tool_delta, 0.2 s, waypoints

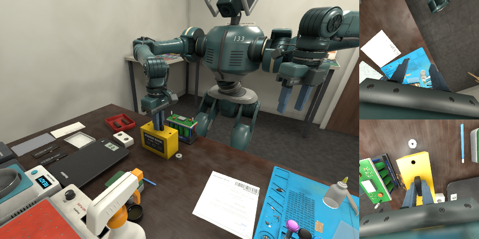R -76 329 549, -1 100 0, -57 0 -82, 13. L 315 204 447, 0 100 0, 97 0 25, 50. Base. Camera 436, 0 48 88, 100 0 0

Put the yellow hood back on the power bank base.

R501496472500500500494 L500500500 B500500500
